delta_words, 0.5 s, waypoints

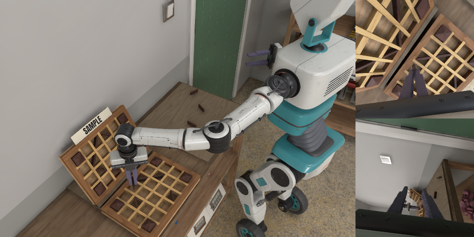R 368 875 1386, -97 0 -24, 0 100 0, 45. L -176 1000 717, 0 100 0, 98 0 20, 8. Base. Camera 1070, 0 68 73, 100 0 0

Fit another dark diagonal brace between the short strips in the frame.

R right 0 L down 9 close 8 B500500500
